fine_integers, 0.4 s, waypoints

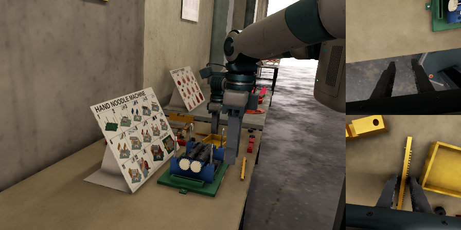R 460 -367 20, 0 0 -100, 29 96 0, 30. L 455 338 210, 0 0 -100, -25 -97 0, 38. Base. Camera 539 984 483, 10 -96 -27, -99 -11 5
46035,-36724,2035,-4680,-31052,8,2952,45471,33839,21030,31144,-3904,-51,3784,0,0,0

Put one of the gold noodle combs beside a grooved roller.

46112,-36679,2839,-4679,-31056,5,0,45485,33826,21026,31127,-3903,-39,3784,1,1,-3
